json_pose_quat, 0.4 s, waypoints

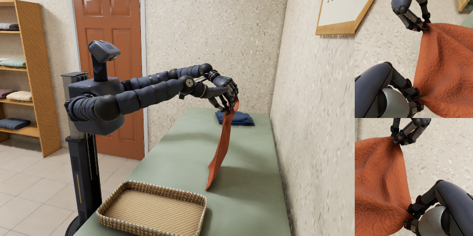R 731 -118 390, 65 -1 -76, 47 79 38, 2, tips 16 37 125, 22 54 127, 5 55 127, -12 47 122, -28 49 109. L 734 87 392, 65 -1 -76, -36 87 -32, 0, tips 16 -37 125, 21 -51 126, 5 -52 125, -12 -47 122, -28 -49 109. Base. Camera 784 -1120 691, -25 91 -33, 96 27 2
{"right": {"position": [0.731, -0.118, 0.390], "rotation": [0.328, 0.303, 0.889, 0.104], "gripper": 0.002, "thumb": [0.016, 0.037, 0.125], "index": [0.022, 0.054, 0.127], "middle": [0.005, 0.055, 0.127], "ring": [-0.012, 0.047, 0.122], "little": [-0.028, 0.049, 0.109]}, "left": {"position": [0.734, 0.087, 0.392], "rotation": [0.332, -0.234, 0.909, -0.093], "gripper": 0.000, "thumb": [0.016, -0.037, 0.125], "index": [0.021, -0.051, 0.126], "middle": [0.005, -0.052, 0.125], "ring": [-0.012, -0.047, 0.122], "little": [-0.028, -0.049, 0.109]}, "base": [0.000, 0.000, 0.000]}

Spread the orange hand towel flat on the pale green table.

{"right": {"position": [0.749, -0.115, 0.437], "rotation": [0.380, 0.297, 0.868, 0.122], "gripper": 0.000, "thumb": [0.019, 0.071, 0.109], "index": [0.019, 0.034, 0.118], "middle": [0.005, 0.044, 0.121], "ring": [-0.012, 0.047, 0.121], "little": [-0.027, 0.049, 0.109]}, "left": {"position": [0.752, 0.090, 0.438], "rotation": [0.382, -0.230, 0.889, -0.108], "thumb": [0.019, -0.071, 0.109], "index": [0.019, -0.031, 0.116], "middle": [0.005, -0.042, 0.120]}, "base": [0.000, 0.000, 0.001]}
